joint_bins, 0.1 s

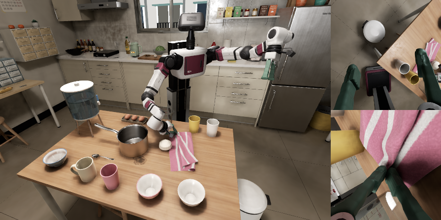R joints 9 43 84 91 -102 -162, 352 -318 27, -13 73 -67, -26 -68 -68, 1. L joints 92 22 33 -147 109 -152, 617 95 400, 23 -24 -94, 22 -93 29, 100. Torso joints 727. Camera 1087 -750 687, -77 39 -50, 47 88 -3

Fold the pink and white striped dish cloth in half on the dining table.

132 127 132 130 126 139 0 128 128 128 128 128 128 255 128
